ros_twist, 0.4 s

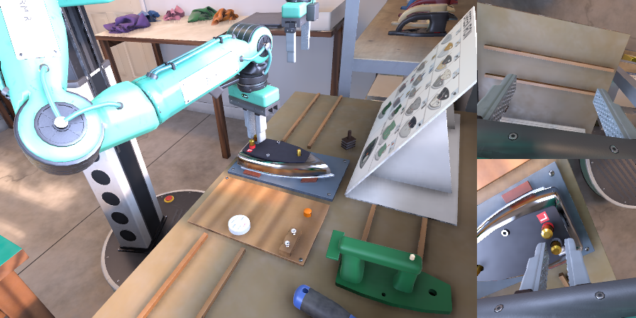R 423 -174 869, 0 1 -100, -81 59 1, 20. L 515 44 987, -1 0 -100, 33 94 0, 91. Base. Camera 528 -794 1254, -20 79 -58, 98 17 -11

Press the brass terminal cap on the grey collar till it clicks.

right_twist: {linear: {x: 0.001, y: -0.003, z: 0.027}, angular: {x: -0.01, y: 0.00, z: -0.27}}
right_gripper: {position: 0.020}
left_twist: {linear: {x: 0.000, y: 0.000, z: 0.000}, angular: {x: 0.00, y: 0.00, z: 0.00}}
left_gripper: {position: 0.091}
cmd_vel: {linear: {x: 0.000, y: 0.000}, angular: {z: 0.000}}
